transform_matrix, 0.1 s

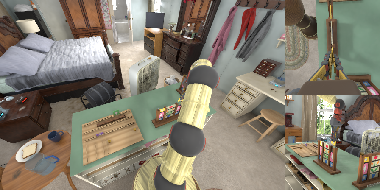R 350 -567 275, 4 14 -99, 97 -26 0, 3. Base. Camera 39 132 954, 56 -45 -69, -63 -78 0
matrix: 0.255 0.966 0.039 0.350 0.956 -0.258 0.142 -0.567 0.147 0.001 -0.989 0.275; gripper: 0.003
base: 0.000 0.000 0.000

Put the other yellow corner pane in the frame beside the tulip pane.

matrix: 0.264 0.964 0.039 0.349 0.953 -0.267 0.143 -0.567 0.149 -0.001 -0.989 0.268; gripper: 0.000
